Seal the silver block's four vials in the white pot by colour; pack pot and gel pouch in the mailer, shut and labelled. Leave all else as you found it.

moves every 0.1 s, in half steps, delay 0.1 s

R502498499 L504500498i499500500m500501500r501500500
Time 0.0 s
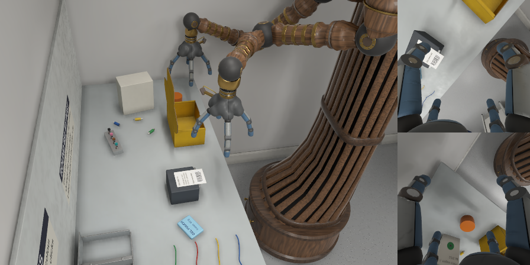C540 R504744656500600500508500400196t500390679i609500679m500609679r391500679e596709689 L537717503500600500492500600195t500610679i610500679m500390679r390500679e582658596

L528510484500504500500t500494500i494500500m500506500r506500500
L565524459500510500500t500488500i488500500m500512500r512500500
L590534445500514500500t500489500i488500500m500512500r512500500
L595538443501516502500t500491500i489500500m500511500r511500500e498538475
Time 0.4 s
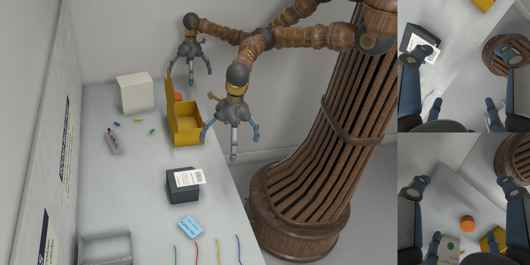C540 R504744656500600500508500400196t500390679i609500679m500609679r391500679e596709689 L546721498500600500497500600182t500601679i601500679m500399679r399500679e583661594

L594536441500516500500t500494500i489500500m500511500r511500500e481504475
L593536443500516500500t500495500i489500500m500511500r511500500e479506470
L594538445499516498500t500495500i489500500m500511500r511500500e488534462
L595538443499516498500t500493500i489500500m500511500r511500500e493552453
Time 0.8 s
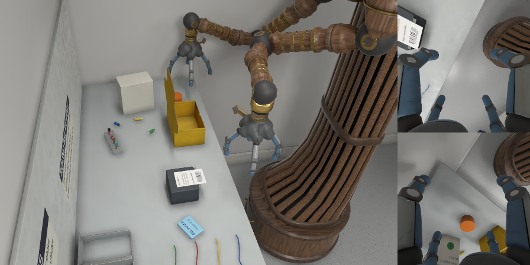C540 R504744656500600500508500400196t500390679i609500679m500609679r391500679e596709689 L566730485499600500510500599160t500593679i587500679m500413679r413500679e580666589

L595536443499514498500t500492500i489500500m500511500r511500500e495554446
L593536443500514500500t500491500i489500500m500511500r512500500e477524445
L593538443500516500500t500491500i488500500m500512500r512500500e472520438
L594538445499516498500t500491500i488500500m500512500r512500500
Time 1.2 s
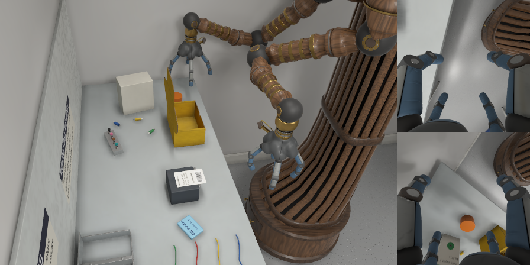C540 R504744656500600500508500400196t500390679i609500679m500609679r391500679e596709689 L587738473499600500522500598138t500583679i574500679m500426679r426500679e577676577

L595536443499516498500t500491500i489500500m500511500r510500500e493548427
L595536443500514500500t500491500i495500500m500505500r505500500e480528417
L593538443500514500500t500491500i496500500m500504500r504500500e491538417
R503498497 L593538443499516498500t500489500e513558418
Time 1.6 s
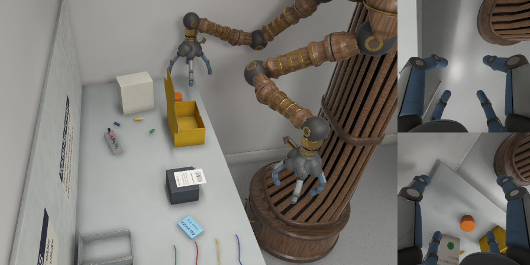C540 R504744656500600500508500400196t500390679i609500679m500609679r391500679e596709689 L607746461499600500534500594115t500571679i564500679m500436679r436500679e574684560

L593536443499516498500t500497499i492500499m500508499r508500499e529568420
L594536445500516500500t500488498i479500496m500521496r521500496
L570526460500512500500t500499500i499500500m500501500r501500500
L532512482t500498501i506500501m500494501r494500501
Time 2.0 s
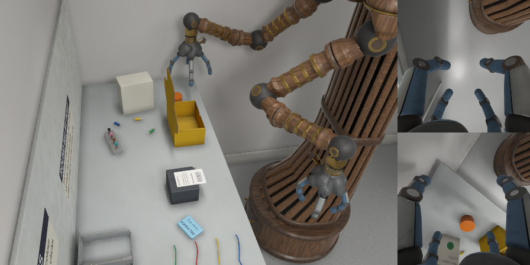C540 R504744656500600500508500400196t500390679i609500679m500609679r391500679e596709689 L628754449500600501545499589092t500561678i551500677m500449677r449500677e579699541

Lt500502501
hold
hold
hold
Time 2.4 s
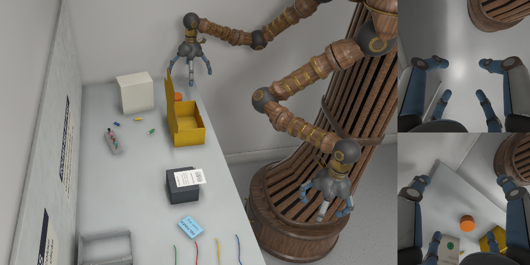C540 R504744656500600500508500400196t500390679i609500679m500609679r391500679e596709689 L629755448500600500546500589103t500562679i561500679m500439679r439500679e581701538

L504500498
hold
L504498498
hold
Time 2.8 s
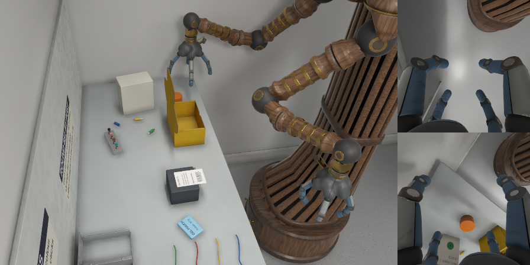C540 R504744656500600500508500400196t500390679i609500679m500609679r391500679e596709689 L629755448500600500546500589103t500562679i561500679m500439679r439500679e582701538

hold
hold
R502494499 L502496499
R502486499e496484500 L502488499e497484503
R502472499e497470499 L502474499e497468503
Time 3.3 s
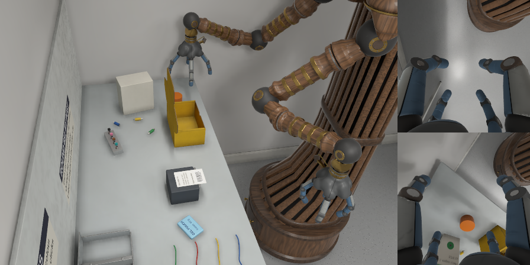C540 R504743656500600500508500400196t500390679i609500679m500609679r391500679e596709689 L629754448500600500546500589103t500562679i561500679m500439679r439500679e582701538

R503460501e497460499 L502462499e499458503
R504452498e496456500 L502454499e499458503
R502446499e492454501 L502448499e498456501
R502452499e494454500 L502454499e498458501
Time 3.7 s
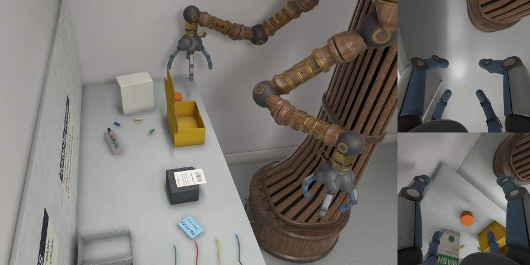C540 R504734656500600500508500400196t500390679i609500679m500609679r391500679e596702689 L629745448500600500546500589103t500562679i561500679m500439679r439500679e581694537

R502458499e496456500 L502460499e499458503
R502460499e497458499 L502460499e499458503
R502458499e496458500 L502458499e499458503
R502458499e496458500 L502460499e499458503
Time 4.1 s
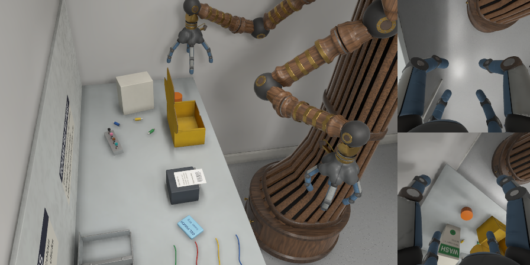C540 R504725656500600500508500400196t500390679i609500679m500609679r391500679e595692689 L629737448500600500546500589103t500562679i561500679m500439679r439500679e581685537

R502458499e496458500 L502462499e499458503
R504460498e497458499 L502462499e500458504
R504458498e497458499 L502460499e500458504
R503456501e496456500 L504458498e499458503
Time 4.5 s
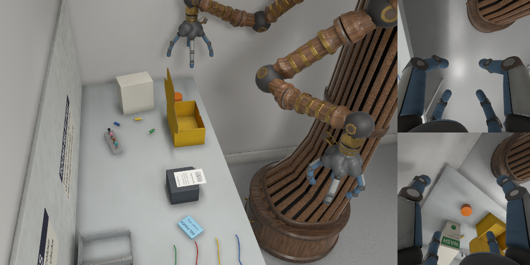C540 R504716656500600500508500400196t500390679i609500679m500609679r391500679e595683689 L629727448500600500546500589103t500562679i561500679m500439679r439500679e581676537

R503456501e496456500 L504458498e499458503
R502460499e497456499 L502460499e500456504
R502468499e499458498 L502468499e499456507
R502480499e499470498 L502482499e499468507
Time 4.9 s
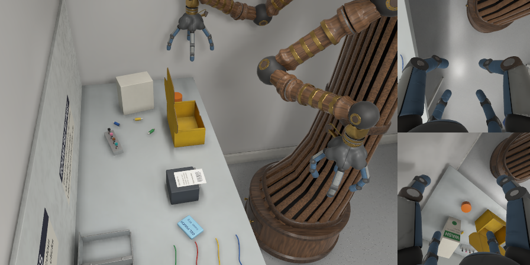C540 R504707656500600500508500400196t500390679i609500679m500609679r391500679e596674689 L629718448500600500546500589103t500562679i561500679m500439679r439500679e581667537

L502494499
hold
hold
hold
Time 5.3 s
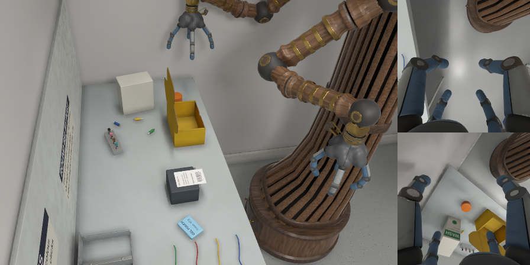C540 R504705656500600500508500400196t500390679i609500679m500609679r391500679e596671689 L629717448500600500546500589103t500562679i561500679m500439679r439500679e581663538

R504496498
B501501500
B505505499
B512512497
B520520495
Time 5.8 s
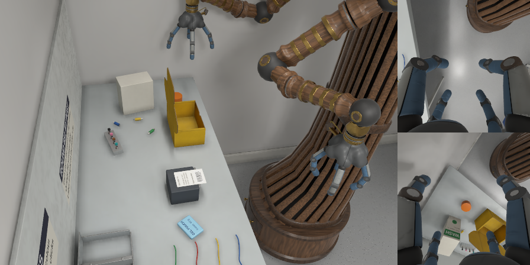C540 R504705656500600500508500400196t500390679i609500679m500609679r391500679e595671688 L629716448500600500546500589103t500562679i561500679m500439679r439500679e581663537

B528527494
B535533493
L500502496500500500500 B539538491
B543542490
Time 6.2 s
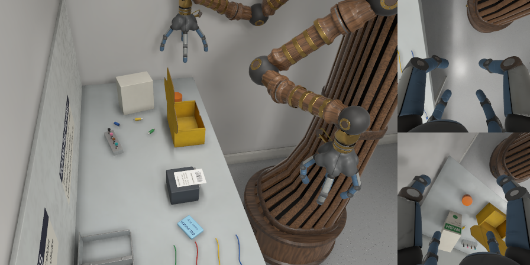C540 R494705646500600500506500400196t500390679i609500679m500609679r391500679e586671677 L615716436500600500547500588103t500562679i561500679m500439679r439500679e569663526

B545544490
B546544490
B546544489
B546544489
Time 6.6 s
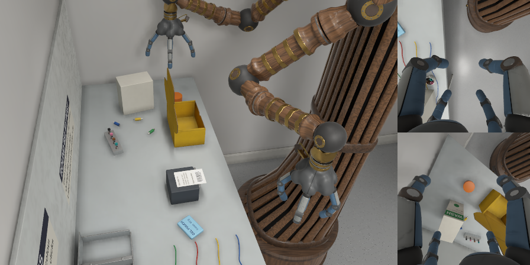C540 R478705631500600500503500400196t500390679i609500679m500609679r391500679e571671660 L593717417500600500550500586103t500562679i561500679m500439679r439500679e549663509

B543541490
B538537492
B533532493
B527526494
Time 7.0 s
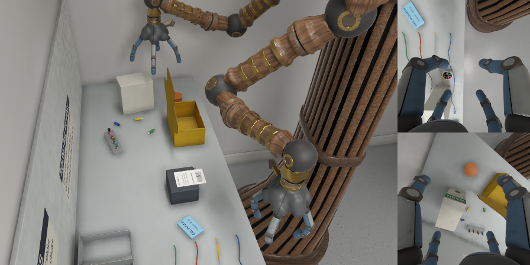C540 R463705619500600500500500400196t500390679i609500679m500609679r391500679e556671643 L572717402500600500553500585103t500562679i561500679m500439679r439500679e530663494

B520520495
B512512497
hold
hold
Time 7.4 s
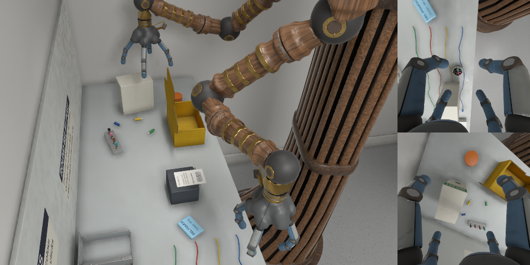C540 R453705610500600500499500400196t500390679i609500679m500609679r391500679e549671635 L558717391500600500554500584103t500562679i561500679m500439679r439500679e520663486

hold
hold
hold
hold
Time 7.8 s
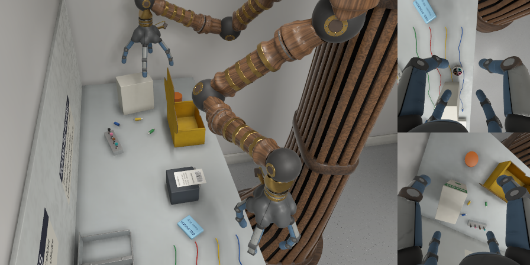C540 R454705612500600500499500400196t500390679i609500679m500609679r391500679e549671635 L559716393500600500554500584103t500562679i561500679m500439679r439500679e520663486

hold
hold
hold
hold
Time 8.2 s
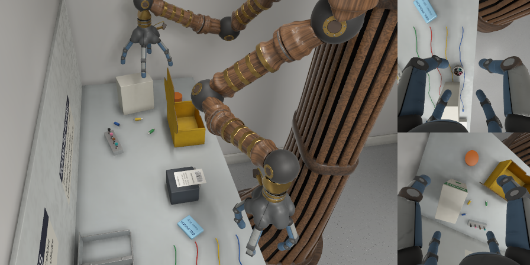C540 R453705611500600500499500400196t500390679i609500679m500609679r391500679e549671635 L558717392500600500554500584103t500562679i561500679m500439679r439500679e520663486

R502496499t500503500i498500500m500498500r502500500 L497544473500510500500e483488479
Rt500508500i492500500m500492500r508500500 L492592445500520500500e492502460
Rt500512500i488500500m500488500r512500500 L487610434500522500500e520528459
Rt500510500i489500500m500489500r511500500 L489608433498522501500e536542463
